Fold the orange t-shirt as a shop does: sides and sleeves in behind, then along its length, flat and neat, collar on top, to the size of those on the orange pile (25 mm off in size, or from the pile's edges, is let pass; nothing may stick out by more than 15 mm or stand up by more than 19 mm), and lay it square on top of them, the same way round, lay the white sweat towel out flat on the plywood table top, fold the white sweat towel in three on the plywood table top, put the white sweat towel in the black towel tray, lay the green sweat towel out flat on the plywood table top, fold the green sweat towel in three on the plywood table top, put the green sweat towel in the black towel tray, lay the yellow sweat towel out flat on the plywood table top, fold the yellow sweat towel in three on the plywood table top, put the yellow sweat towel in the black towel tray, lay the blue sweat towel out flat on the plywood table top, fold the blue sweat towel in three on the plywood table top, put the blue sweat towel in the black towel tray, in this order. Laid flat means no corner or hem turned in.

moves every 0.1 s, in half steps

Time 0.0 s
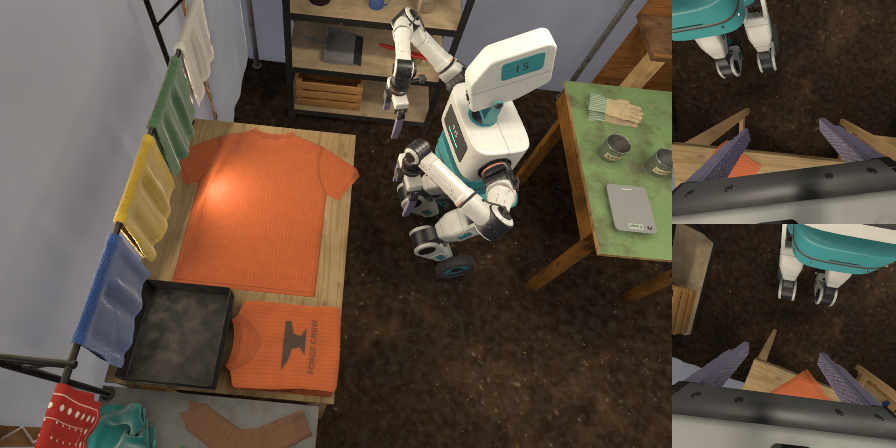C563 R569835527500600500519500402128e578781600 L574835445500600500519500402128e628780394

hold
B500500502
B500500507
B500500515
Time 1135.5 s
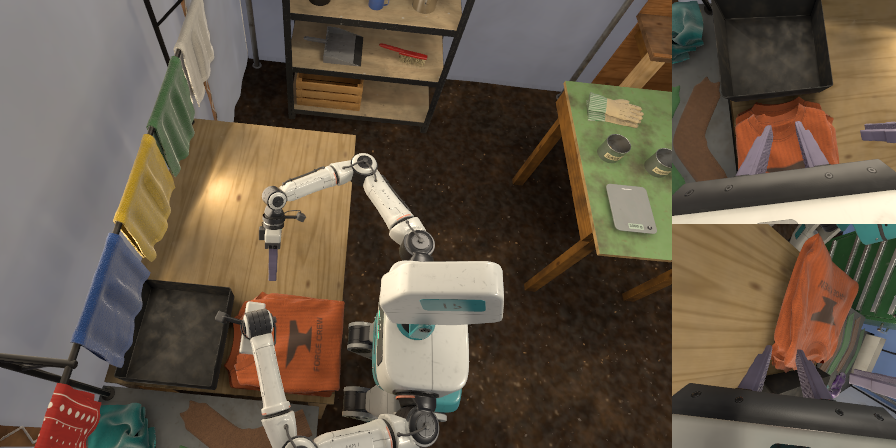C563 R468846373498578437507438422044e537800448 L453830322477596514506487599042e494778244

R496480469510484509500 L498500468506500500500
R495480467510484509500 L497500467506500500500
R494480464511482511500 L497500465506500500503
R495482461511482511500 L497500465508500499500
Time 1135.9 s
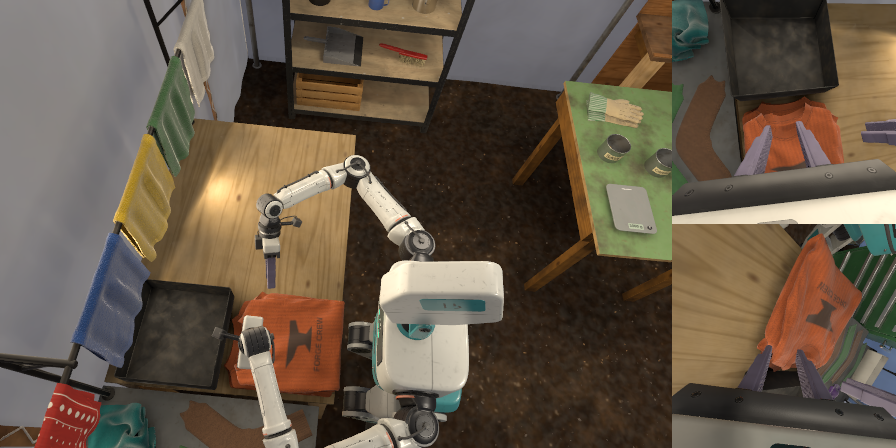C563 R467842365500583444522445419044e531797444 L453830315477595519506482598045e497780235

R494482459511482511500 L498500462508500499500
R492486458511480511500 L497500460508500499500
R491486456512478513500 L497500460508500499500
R493486455512478513500 L497502460508500499500
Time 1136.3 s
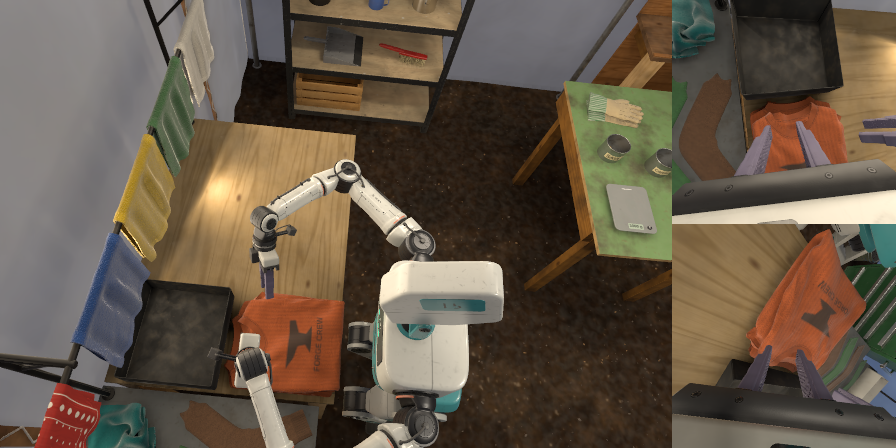C563 R465839356501587451539455420044e523793437 L452830306477594525506475597045e500783225

R492488454512478513500e468476463 L497502460508500499504
R489490452512478514500 L497500460508500499500
R489494451514478514500 L497500460508500499505
R491496450514478514500 L497500460510500498500
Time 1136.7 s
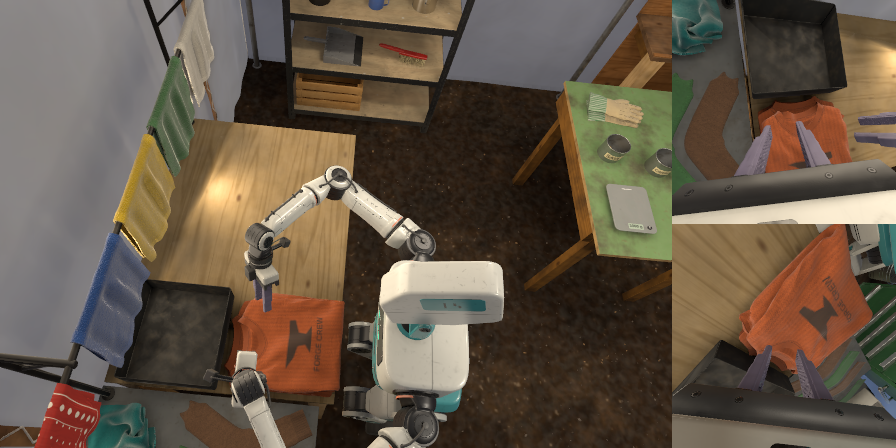C563 R463837345499592460556467424044e515789428 L452830297478592531506469595048e505787216

R491498450512476514500 L495500461510500498506
R488498449508474514500 L498502462508500499500
R488500449504474511500 L498504462509500501500
R488504449502474510500 L496508463511500500500
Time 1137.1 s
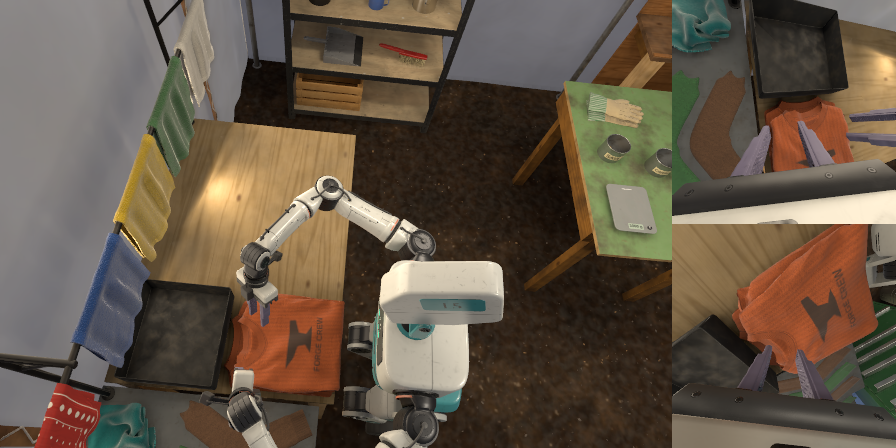C563 R461837334498594465572477435044e509787417 L451831289478590538506462592051e511790208

R488508449500472511500e478500457 L497512465510500498503
R485510448500472511500e479502454 L497514465508500499500
R483512448500474511500e482504455 L497516467508500499500
R484514450500474511500e481506454 L497520467508500499500
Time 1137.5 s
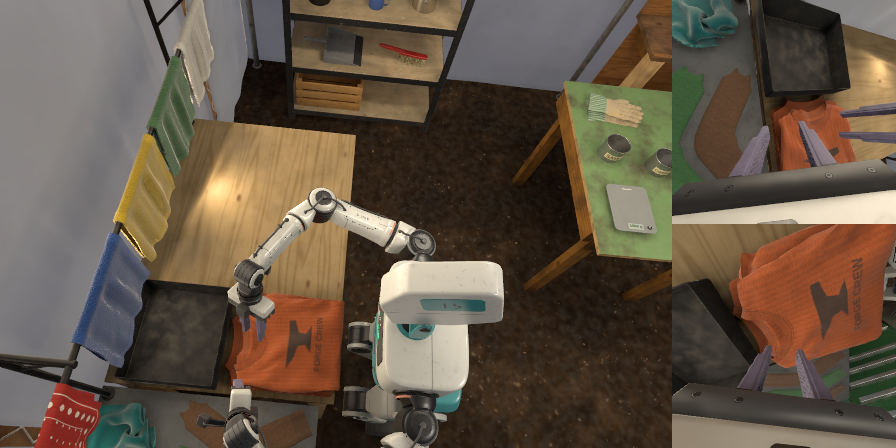C563 R458839323498594465586484451044e504787407 L450834281479587544505456590054e517794202

R485516452502474510500e483510453 L496520469509500501500
R483518453501476508500e484512450 L497522471508500499500
R484520455499478509500e489506457 L498524473508500499504
R485520457499478509500e492506458 L498524475508500499500
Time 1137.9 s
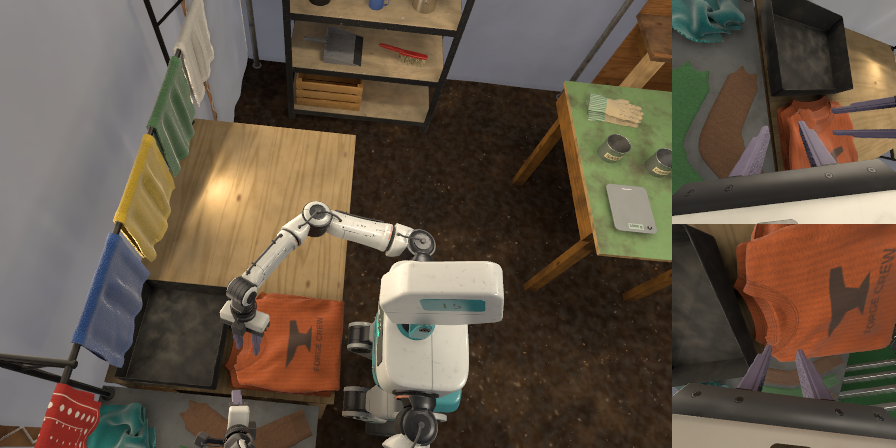C563 R454843313499594465594489468044e501789397 L450839275479584550505450586057e522798198

R485520458502478510500e490512454 L498524475506500500500e524508486
R484520459501480508500e492512454 L497522477506500500500
R484520461501482508500 L497522477506498500500
R486520465501482508500 L499522481506500500500
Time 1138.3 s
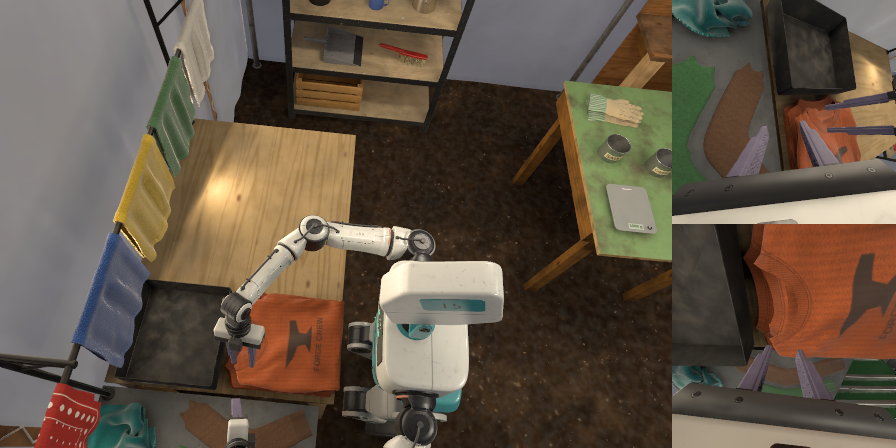C563 R451848304498594466598495483044e499791386 L449844270479582554505446584058e526800195

R487520467500484506500 L497518482506500500500
R488518470500486506500 L498518484504500500503
R490518474500486506500 L498516486504500500500
R493510483 L499510492
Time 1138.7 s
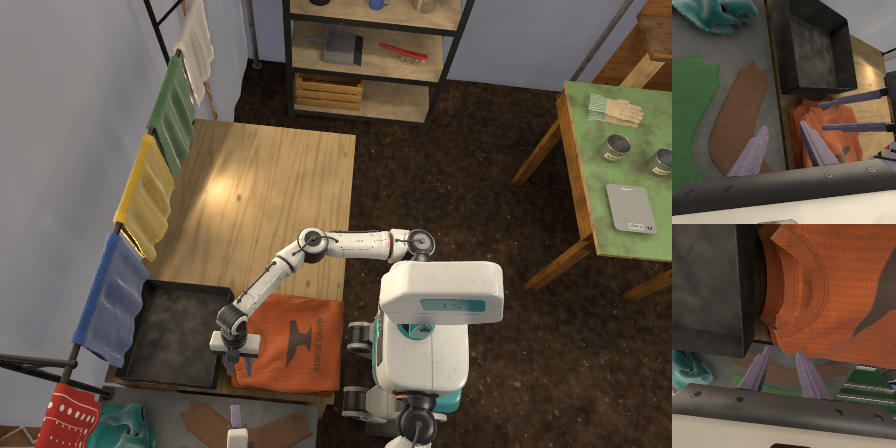C563 R449852298498594466600499494044e499794378 L449848267479579557505443582061e529802193

hold
hold
hold
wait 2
R501500502 L499500503 B500500501
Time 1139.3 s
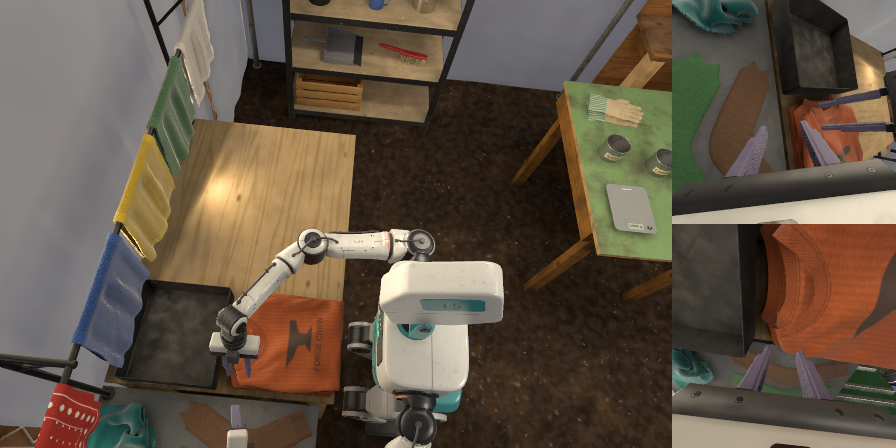C563 R448851298498594466600500494044e499794377 L449848267479579557505443582061e529802193

R500500504 L500500504 B500500503
R498500505 L498500505 B500500506
R499500507500502500500 L497500508500502500500 B500500508
R500500511 L496500510 B500500511
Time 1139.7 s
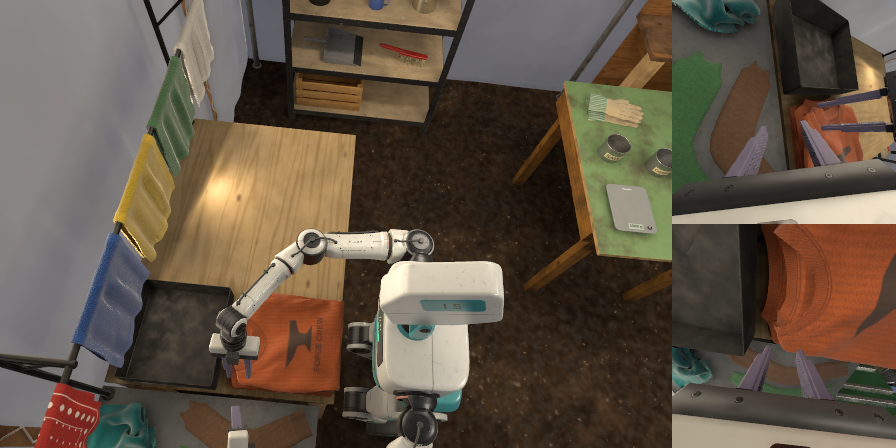C563 R449851297498594466600500495044e498794377 L449848266479579557504443582061e530802193

R498500516500504500500 L495500515500504500500 B500500514
R497500519 L492498518500504500500 B500500516
R496500521500504500500 L490500523500504500500 B500500518
R496500527500506500500 L489500526500506500500 B500500520
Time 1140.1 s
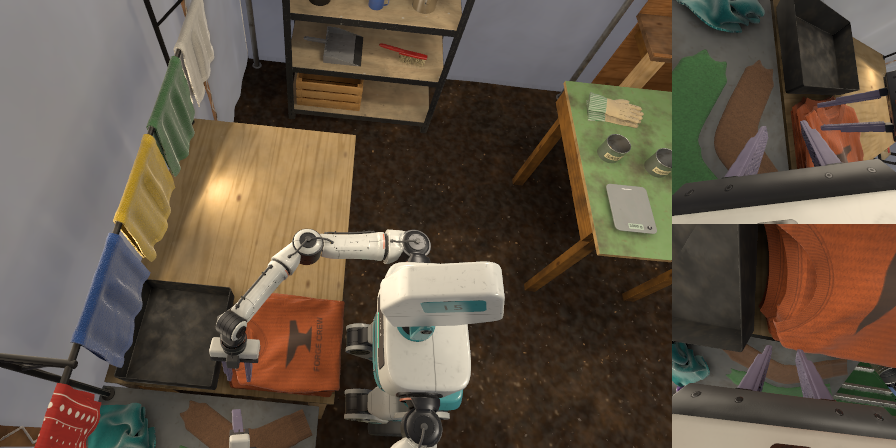C563 R449851294499594466600500497044e495794377 L450848264478580556503443582061e532802193

R496500532500508500500 L489500530500508500500 B500500521
R493500535500508500500 L486500534500508500500 B500500522
R493500537500508500500 L485500538500508500500 B500500523
R493500537499508498500e502492536 L483500539500508500500 B500500523
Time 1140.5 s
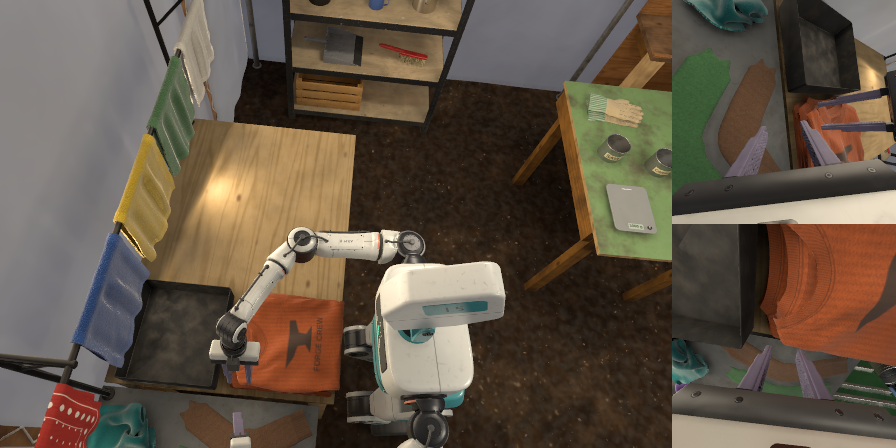C563 R449851293499594466600500497044e491794379 L451848262478580556502443582061e534802193

R492500540499508498500e502492538 L483500539500508500500e469498524 B500500523
R491500542500508500500 L483500539500508500500e468492522 B500500522
R493500542500508500500 L484498541500508500500 B500500521
R494502539500508500500 L483500539500508500500 B500500519
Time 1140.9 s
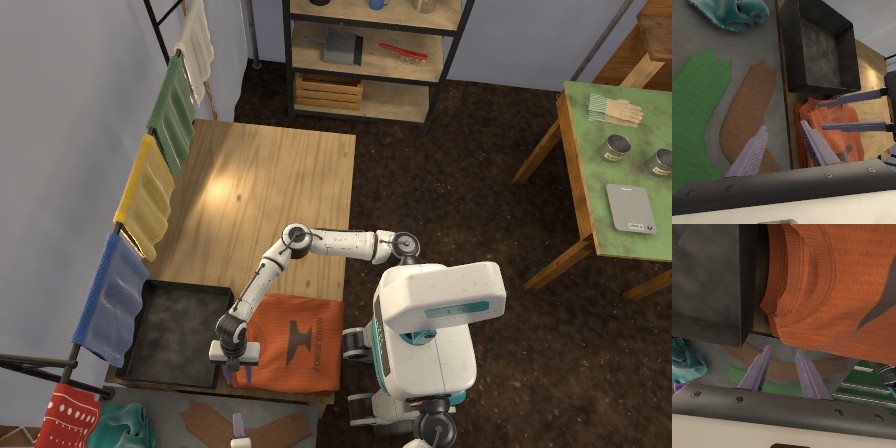C563 R449851292499594466600500498044e487793381 L451848262478580556502443582061e535802195

R493500537500508500500 L483500537500508500500 B500500518
R493500535502508499500 L485500536501508502500 B500500516
R494500533502506499500 L487500531501506502500 B500500514
R494500528500506500500 L490500528500504500500 B500500511
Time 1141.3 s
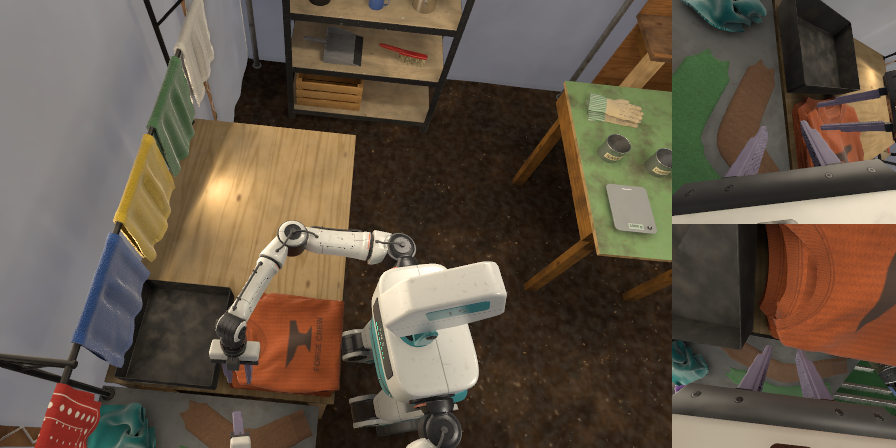C563 R449852293499594466600500497044e484793383 L451848263478579557503442582061e535802197

R495500526 L491500525500504500500 B500500509
R497500520500504500500 L491500521500504500500 B500500506
R498500516500504500500 L492500516500504500500
R497500514 L494500513500504500500
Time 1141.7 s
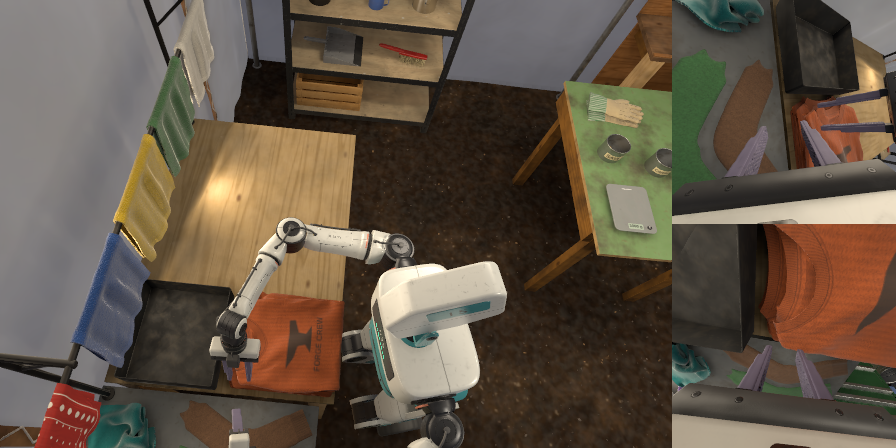C563 R449851295498594466600500495044e483794386 L450848265479579557503442582061e534802199

R496500512500502500500 L496500512
R500500506
R501500502 L498500501
hold
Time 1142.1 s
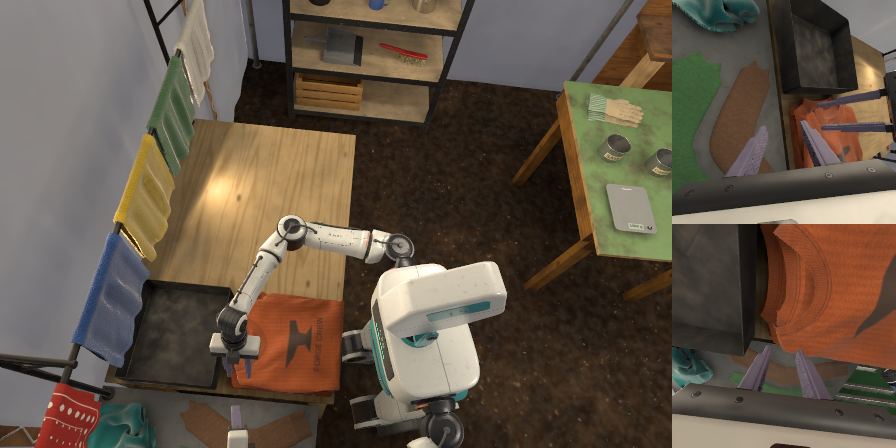C563 R449851297498594466600500495044e484794387 L449848266479579557504442582061e532802200

hold
hold
R502500499503494501500
R502500499503488503500 L499500498
R501500497503484503500
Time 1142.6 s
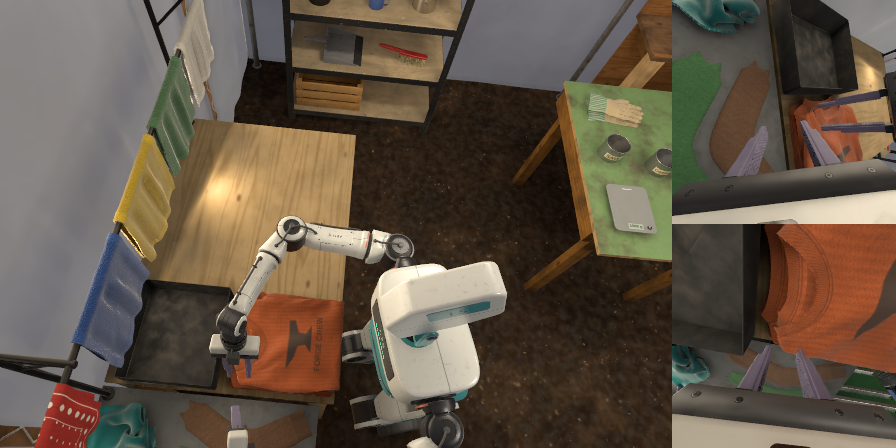C563 R449852297499594467600501499044e484794386 L449848266479579557504443582061e532802200

R501502497506484504500 L501498497
R501502497506484504500 L501498497
R501502497506482504500 L499498498500500500503
R501502497506480504500 L499498498
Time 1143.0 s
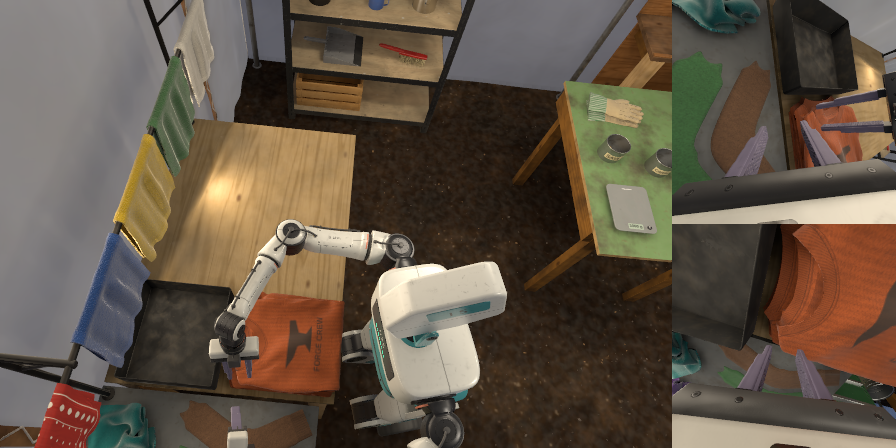C563 R449852296500596471599504512044e483793383 L449847266479579557504443582061e532802200

R504502499507478506500 L499500496
R503500497507478506500 L500500496
R501502497507476506500 L501498497
R501502497509476505500 L501498497
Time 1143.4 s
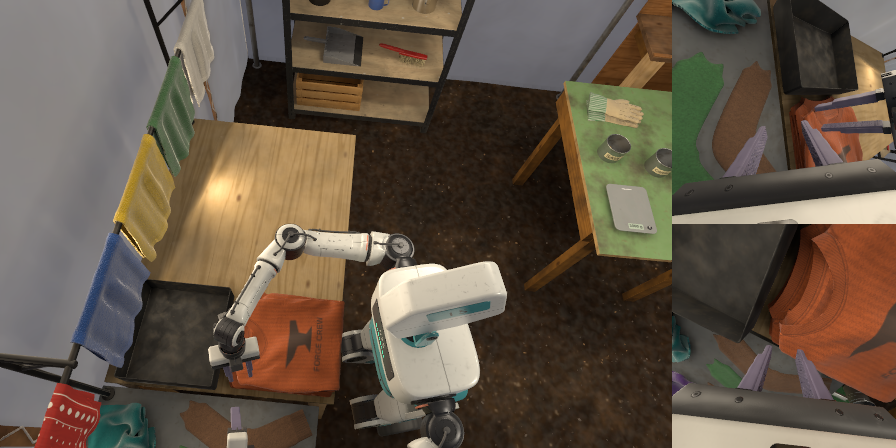C563 R449852296501597475596506526044e483793379 L449847265479579557504443582064e533802200

R503502497509476505500 L499498496
R503502497509474505500
R503504497507474506500 L499498496500500500503
R504502499507474508500e500492483
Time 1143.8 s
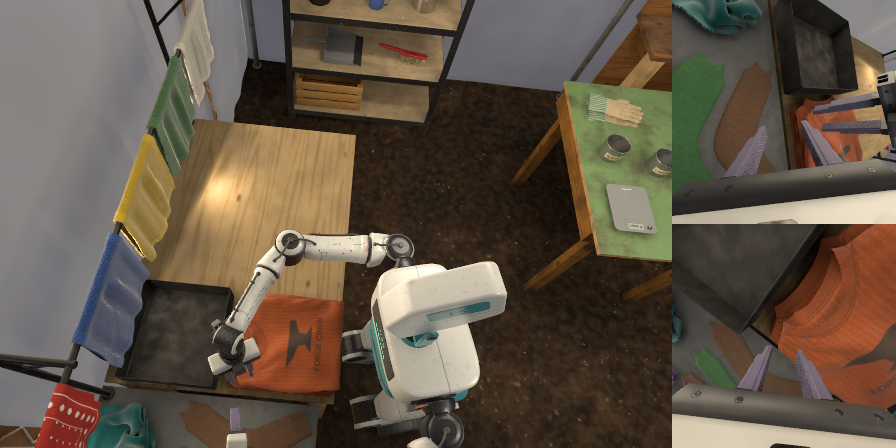C563 R450853295501598482588508547044e483792375 L449847264479580557504442582064e533802200

R503502497509472507500 L500498496500500500504
R503502497509472507500 L500500496
R503504497509472505500 L500500496
R503502497509472505500 L499498498
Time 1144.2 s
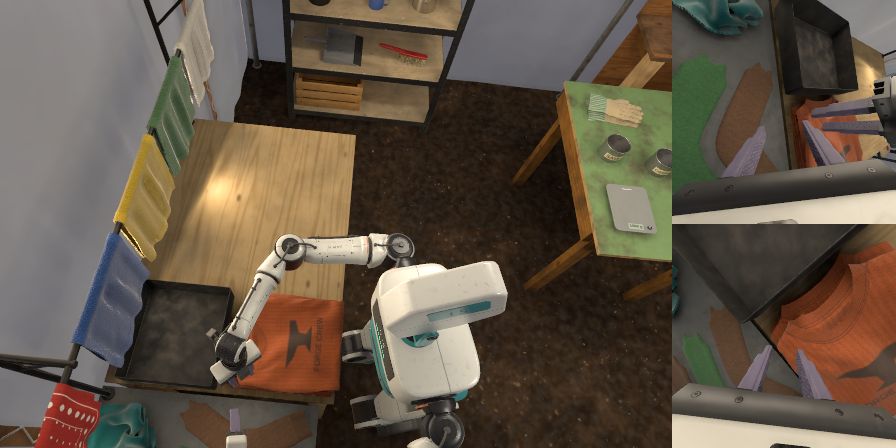C563 R451853295499599488575508565044e483791370 L449847263479579557504442582068e533801199

R503502497509472507500 L499498496
R503502497509472507500 L500498496500500500503
R501502497507472506500e503490486 L500498496
R503502497507474506500
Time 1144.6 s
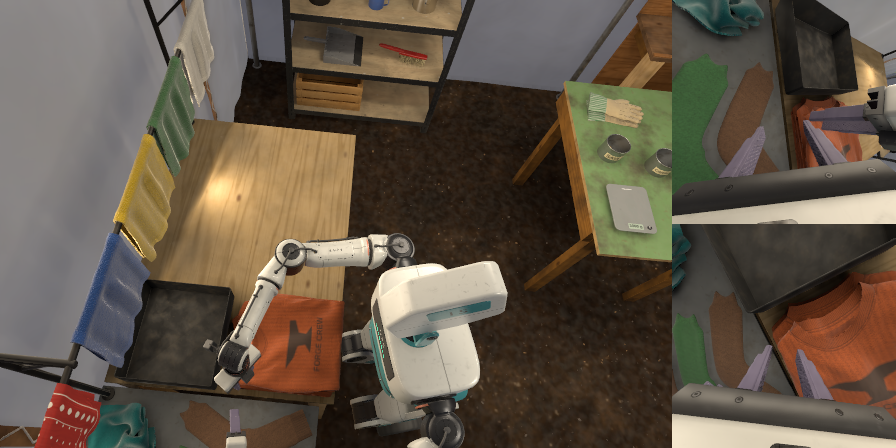C563 R451854294497600494559507580044e484790367 L449846263479579557504442582071e533801199

R503500497509474507500 L499498496
R503502497509474507500
R503502497507474506500 L500498496
R503502497506476504500 L501498497500502500503
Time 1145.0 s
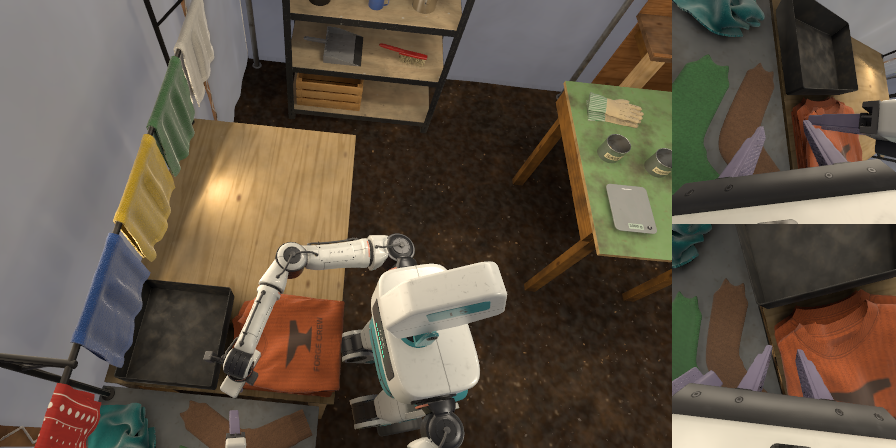C563 R452854293492600499542504591044e485789364 L449846262479579557504442582071e533801199

R501502497509478505500 L499498496
R501502497509478505500 L499500498
R503502497506478504500 L501500497500500500504
R502500499506480504500 L501498497
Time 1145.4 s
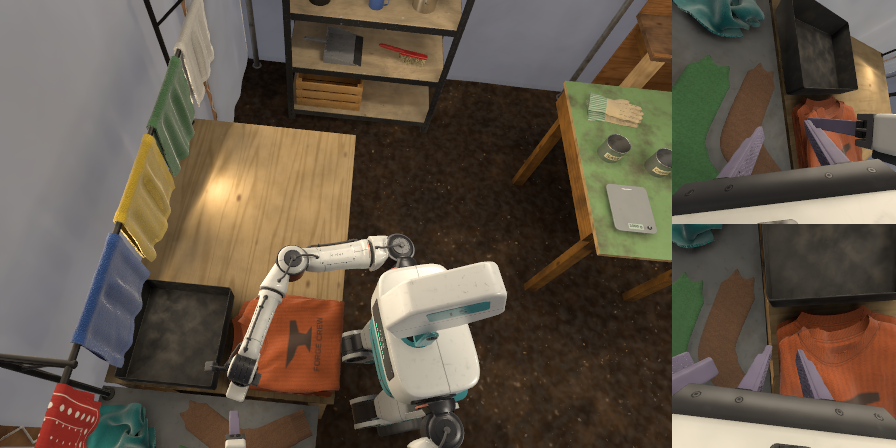C563 R453855293489599503526500597044e485789361 L449846261480579557505442582075e533801199

R502500499506480504500 L499498498
R503502497504482505500 L499498498
R503502497504484505500 L499500498
R502502499506484504500
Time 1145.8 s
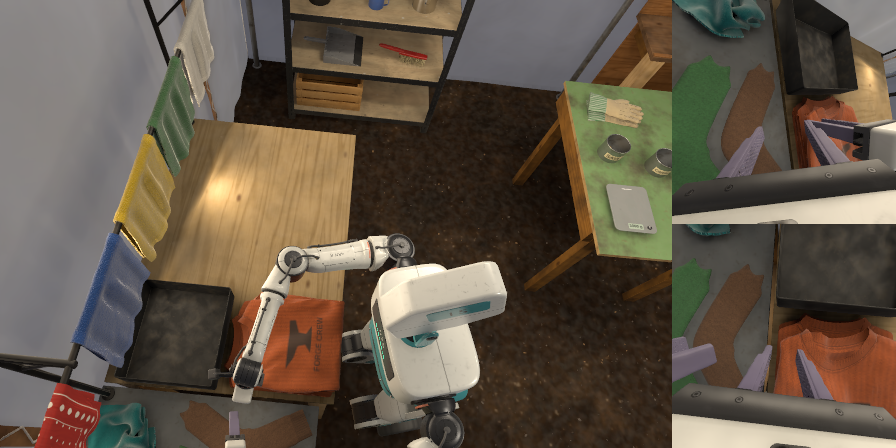C563 R453855292485599505512497599044e485788361 L448845261480580557505442582075e533801199

R502502499505486502500 L499500498
hold
hold
hold
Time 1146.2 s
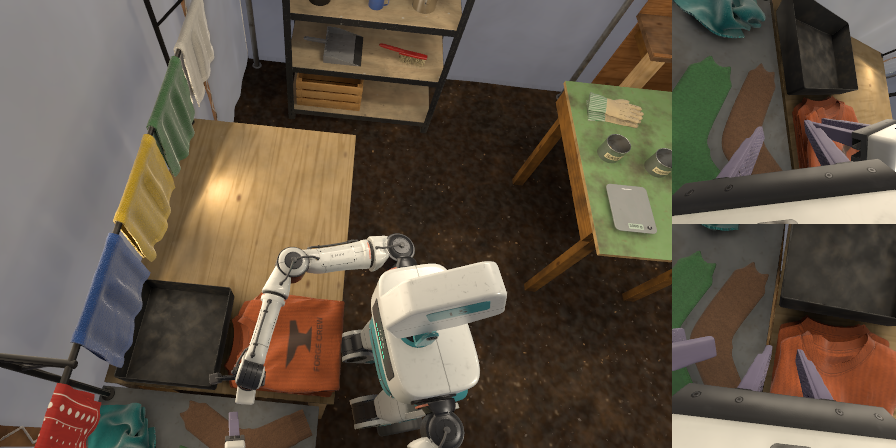C563 R453855292483598506506495600044e486788360 L448845261480579557505442582075e533801199

R500504500
R502510499e501498502
R503516501
R503518501
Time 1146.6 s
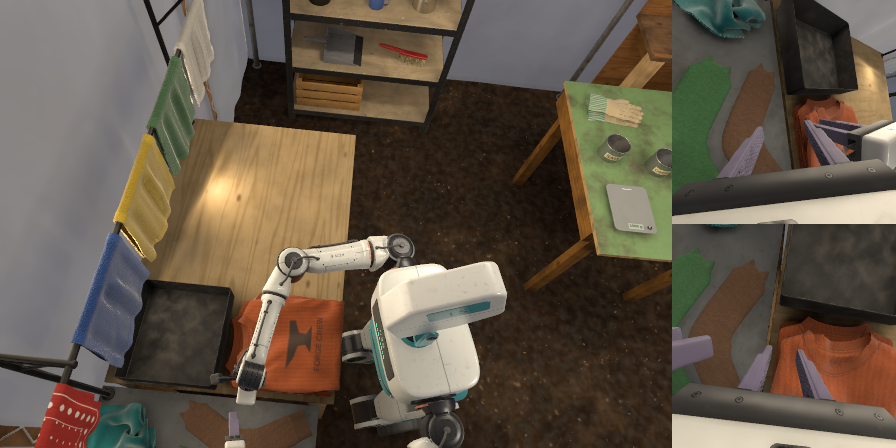C563 R454857292483598506506495600044e486788360 L448845261480579557505442582075e533801199

R501520502
R501520502
R503518501
R503518501
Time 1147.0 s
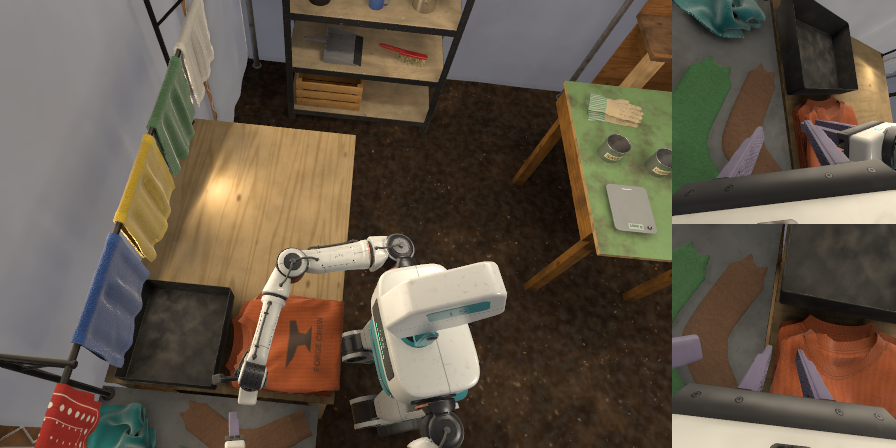C563 R454862292483598506506495600044e485791361 L448845261480579557505442582075e533801199

R503516501
R501514502
hold
R500502500498500501500
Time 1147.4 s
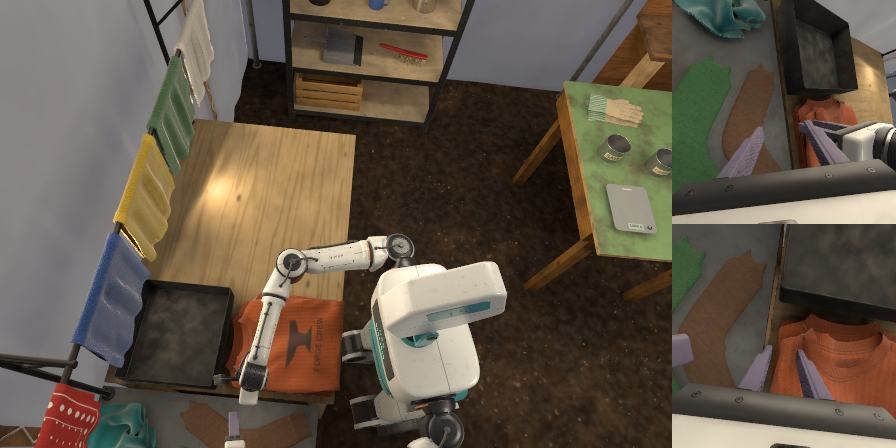C563 R454864293483598506506495600044e485792361 L448845261480579557505442582075e533801199

hold
hold
R500500500500500500494
R499500503
R500500504500500500489
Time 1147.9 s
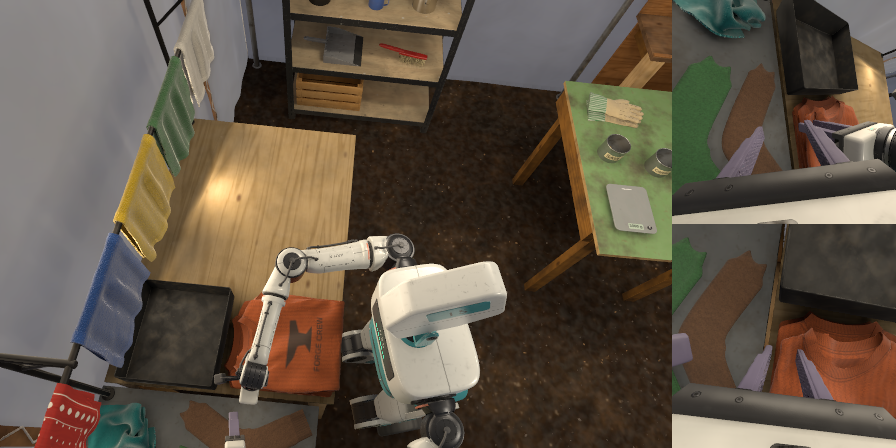C563 R454864293483598506506495600044e485792361 L448845261480579557505442582075e533801199

R500500506
R500500506500500500484
R500500506
R500500504500500500494
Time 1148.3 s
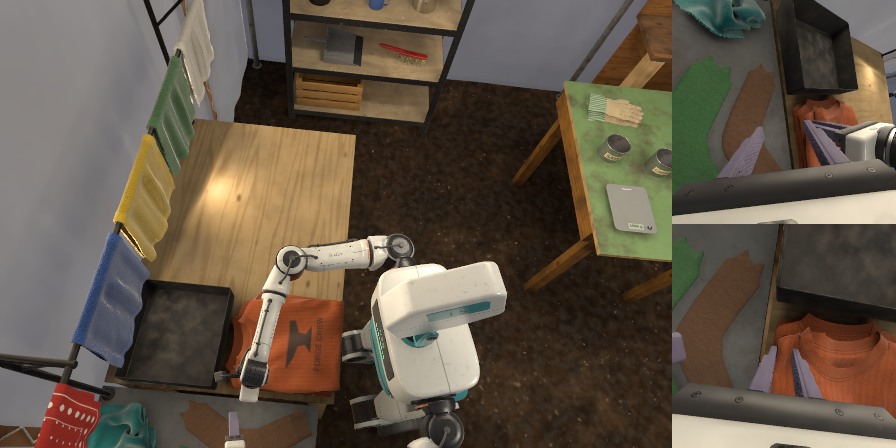C563 R454864294483598506506495600021e484792363 L448845261480579557505442582075e533801199

R500500504
R500502506500500500495
R500502506
R500500506500500500494
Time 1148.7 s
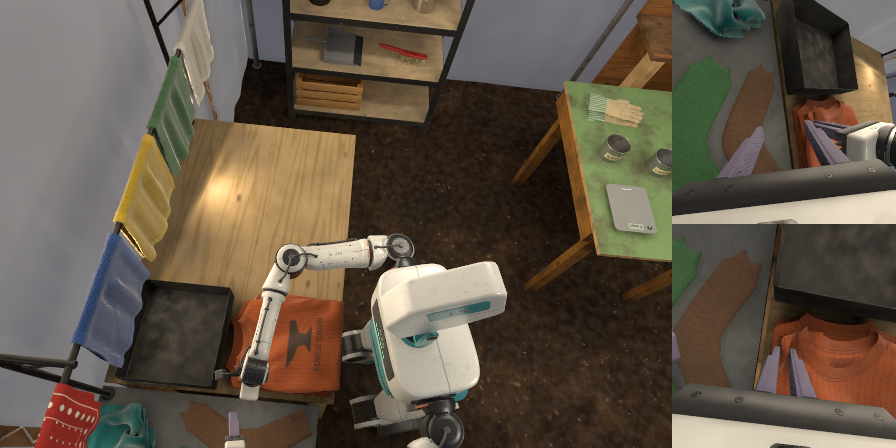C563 R454864295483598506506495600010e484792364 L448845261480579557505442582075e533801199

R500500506
R500500506500500500497
hold
R500500504500500500495
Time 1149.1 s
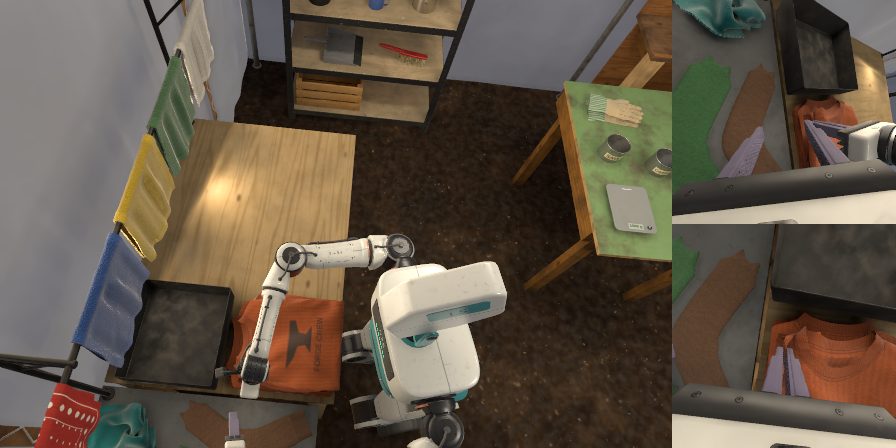C563 R454864296483598506506496600004e484792365 L448845261480579557505442582075e533801199

R500500506
R500502506
R500502504
hold
hold
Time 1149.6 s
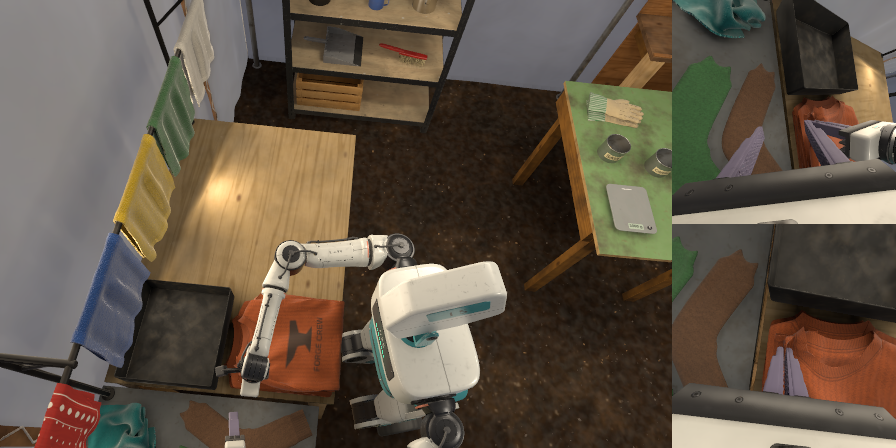C563 R454864298483598505506496600004e484792367 L448845261480579557505442582075e533801199

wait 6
R501496502
R503490503498500501500
R504484505496500500500
R504482505494498500500
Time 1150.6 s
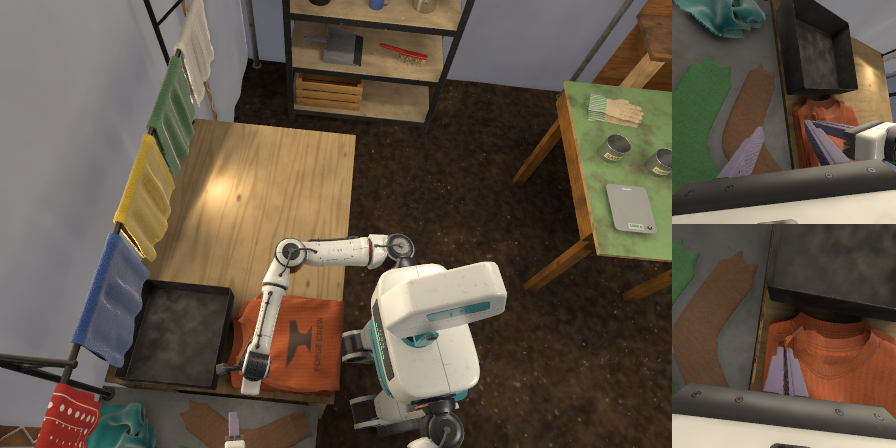C563 R455862298482598504506497600004e484791369 L448845261480579557505442582075e533801199

R504480505494498500500e500486522
R507478506494500500500e501484523
R507478508491500499500
R507478508491500499500
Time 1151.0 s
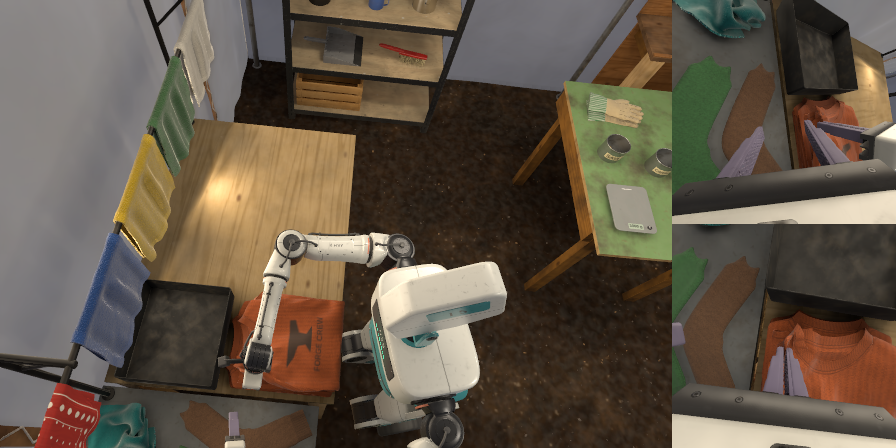C563 R456857299482598498506503600004e484788374 L448845261480579557505442582075e533801199

R507478508493500499500 L500500500
R507476508494500500500
R508476510492500501500
R508478510491500499500
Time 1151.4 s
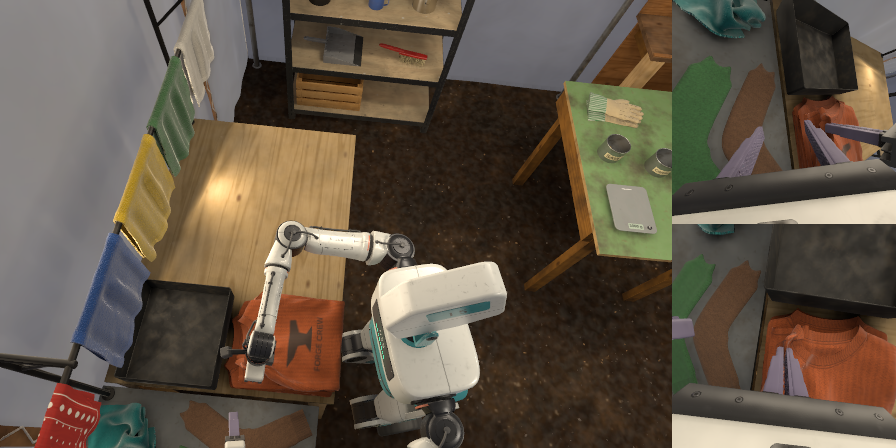C563 R458852301482598493506508599004e484787380 L448845261480579557505442582075e533801199

R508478510493500499500
R508480510494500500500
R506482510494500500500
R506484509494500500500
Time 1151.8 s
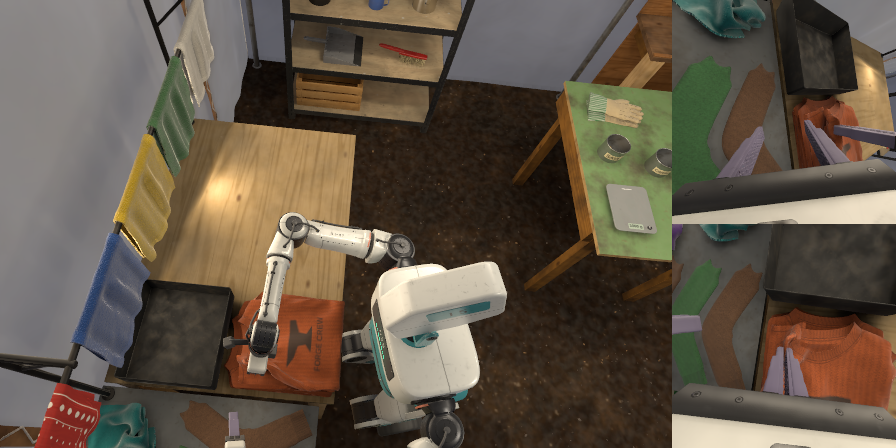C563 R460848304482598488506514599004e485786386 L448845261480579557505442582075e533801199

R505486507494500500500
R505490507496500500500
R504494505
hold
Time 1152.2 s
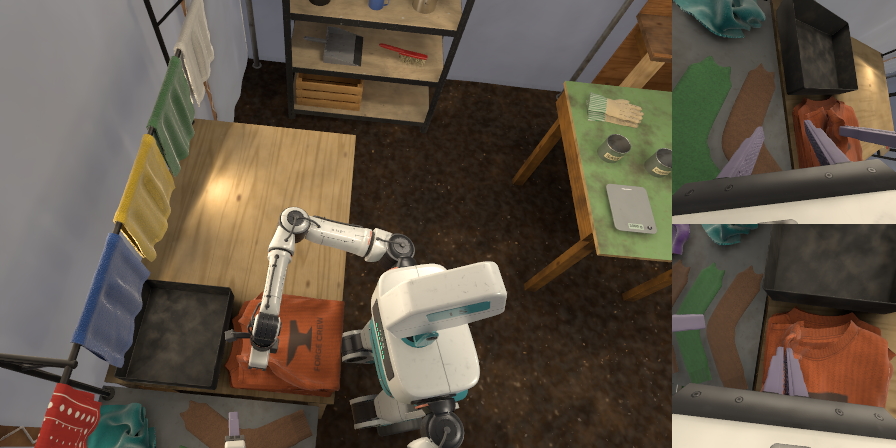C563 R461845305482597485506517598004e485785389 L448845261480579557505442582075e533801199

hold
R499500498
hold
R497500499 L500498500498500501500
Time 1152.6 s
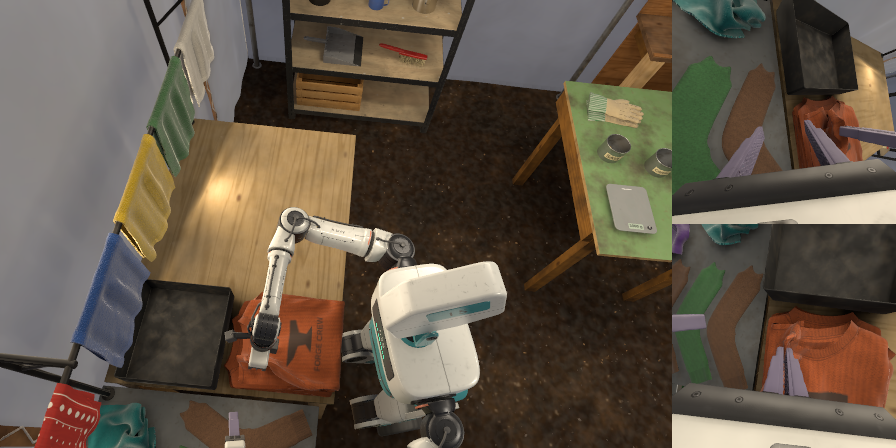C563 R460845305482597485506516598004e485785389 L448845261480580557505443582075e533801199

R494500496502500499500 L501492497
R490502496504500500500 L503486497496500501500
R489504494507500501500 L502484495496500501500
R486504493507500501500 L502482495494500500497
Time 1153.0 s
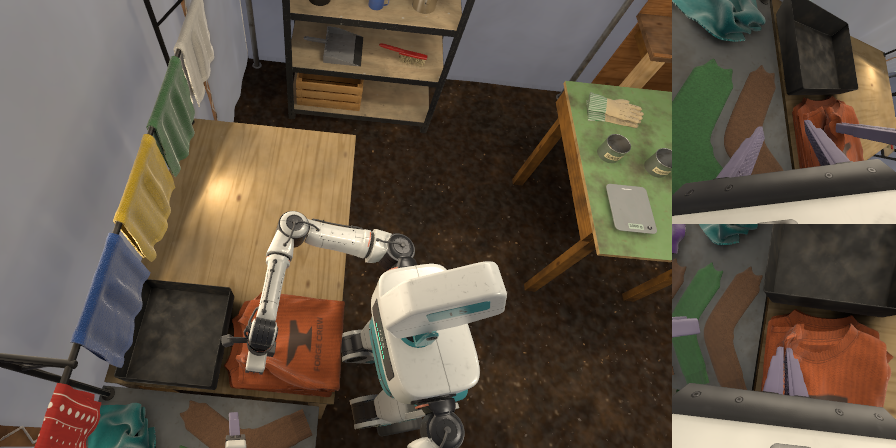C563 R458846304482598489506513599004e485785386 L449842260479581555505445583075e533800199

R484504492508500499500 L501480493494498500500
R484506493508500499500 L502480495494498500500
R486508493509500501500 L504478494494500500495
R484508493509500501500 L504476494494500500496
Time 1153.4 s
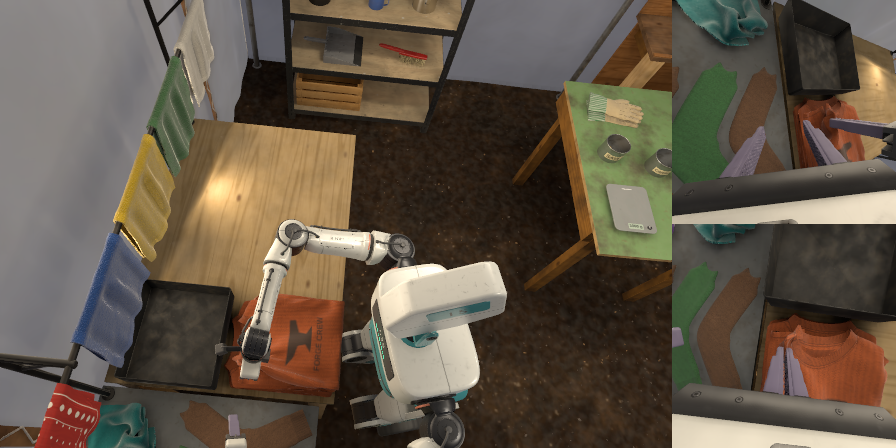C563 R455847302482598495506506600004e484785379 L450838258478583551505449586068e533797199

R484508493511500500500e501494465 L503476492492500501500
R484512493511500500500e502492462 L505474491492500501500
R484512492509500501500e500502463 L505474491492500501500
R483514494509500501500e501504465 L504474490492500501495
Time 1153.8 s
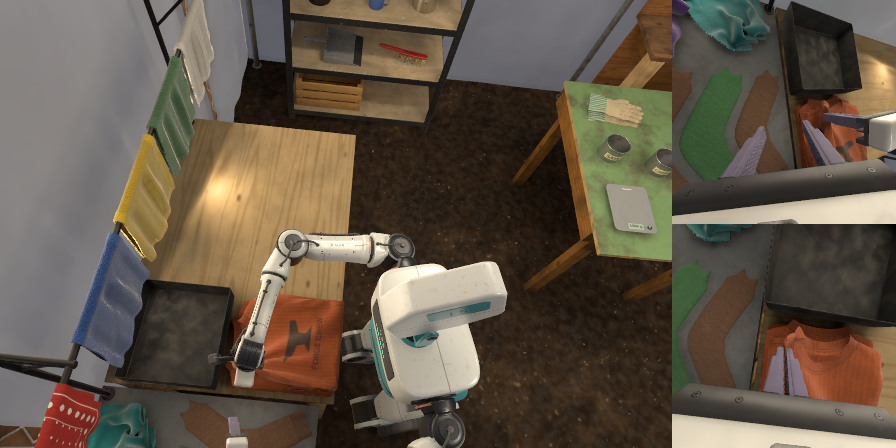C563 R452850300483598503506498600004e485784371 L450832256477586545505455589063e534793199

R485518495511500500500 L505474491491500499500
R487518494511500500500 L505472491491500499500
R487518494511500500500 L505472491491500499500
R488518496511500500500 L506474493492500501496
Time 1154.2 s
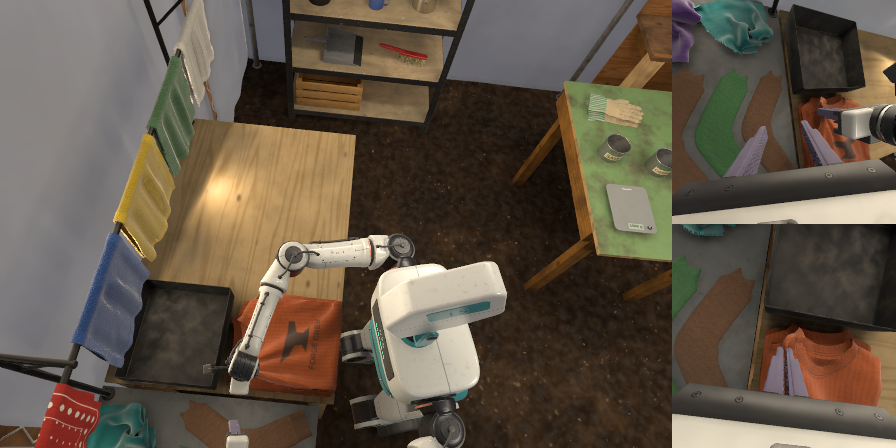C563 R449854299483598511506490599004e485786363 L452826255477589539505461592059e533789200

R492518497512500502500 L504474494492500501500
R495516498512500502500 L507474495491500499497
R495514498511500500500 L505474496491500499500
R495514498510500498500 L505476496492500501500
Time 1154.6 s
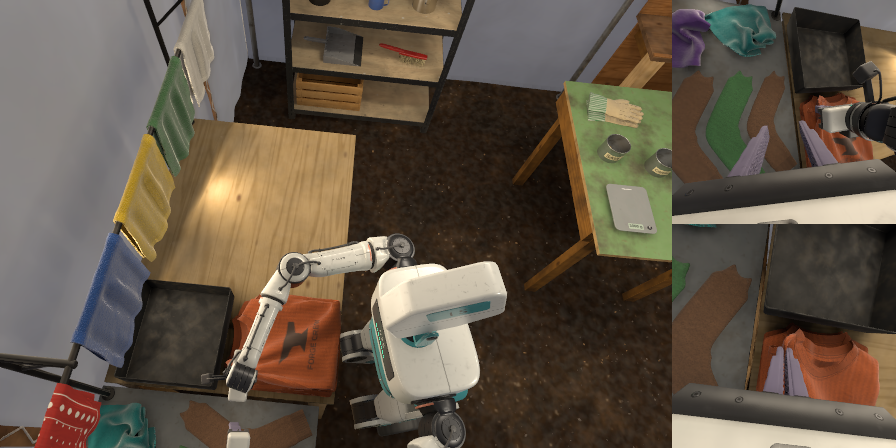C563 R447857299484597519506482598004e487788356 L453820254477591533505467594056e533785202

R497514499509500501500 L505478496492500501500
R497514499509500501500 L506480498494500500496
R497512499508500499500 L504482499494500500500
R497512499506500500500 L504482499494500500500
